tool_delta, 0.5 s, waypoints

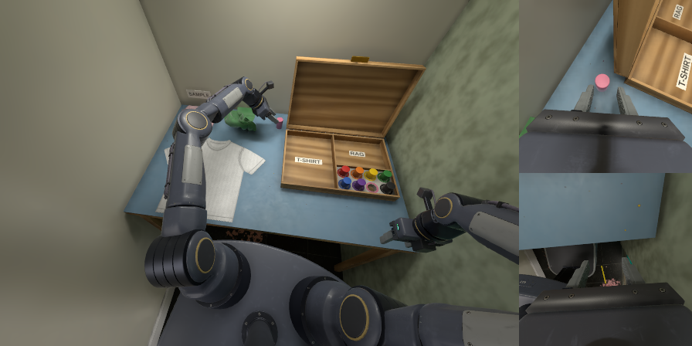R 398 584 139, 0 100 0, 99 0 -14, 60. L 70 629 719, 62 77 14, 23 -1 -97, 43. Base. Head 17 57. Camera 706, 0 84 54, 100 0 0

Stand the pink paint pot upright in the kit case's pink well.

R500500500 L501492542500500500500 B500500500
